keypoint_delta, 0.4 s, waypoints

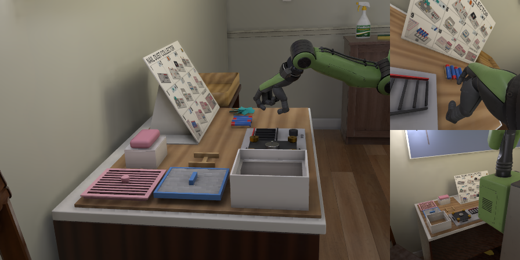R 221 392 1397, 3 100 8, -72 -3 70, 30, tips 16 15 108, 16 76 108, 7 43 74, -10 40 66. Base. Camera 1238, -2 30 95, 100 6 0

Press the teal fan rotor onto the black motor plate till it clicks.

R467504596490500498517499504t500504499i500498500m500500500r500501500
